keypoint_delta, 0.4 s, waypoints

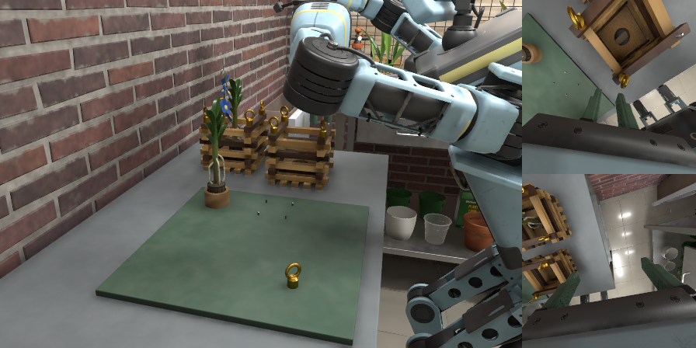R 126 146 1375, 0 100 0, 29 0 96, 110. L 137 245 982, -1 100 0, 92 1 38, 27. Base. Camera 433, 0 36 93, 100 0 0

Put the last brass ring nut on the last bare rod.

R499500499501500500501500500 L466521391492501520508501481 B500500500
